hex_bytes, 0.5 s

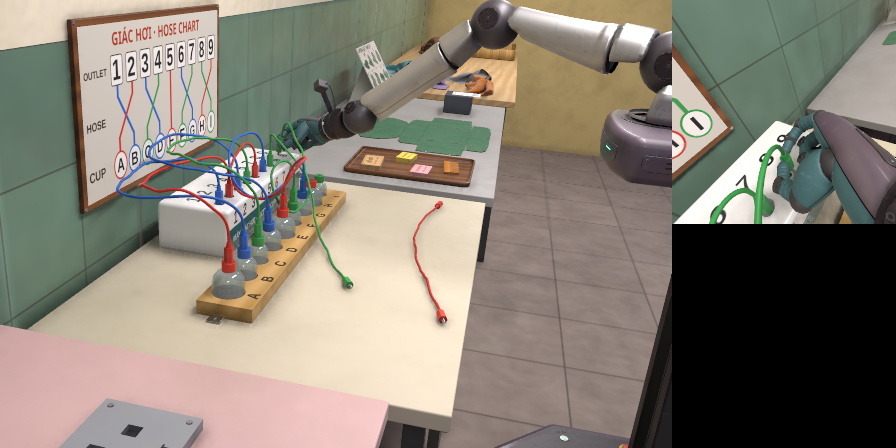R -116 429 1654, -81 58 -8, -12 -3 99, 2, tips 16 34 106, 20 58 108, 7 45 63, -10 43 56, -22 42 51. Base. Camera 566, 2 35 94, 100 -6 0

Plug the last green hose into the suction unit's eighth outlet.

7F07E483D815695979FFF80F8367E48057CD7DB800800800800800800800800800800800800
